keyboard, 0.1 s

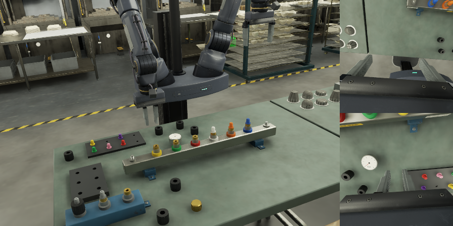R -104 487 1011, 0 100 0, -94 0 -35, 27. L 355 251 1233, 0 100 0, -94 0 -35, 110. Base. Camera 1437, -3 41 91, 100 7 0

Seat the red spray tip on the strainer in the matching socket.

R> a23 f7 w6
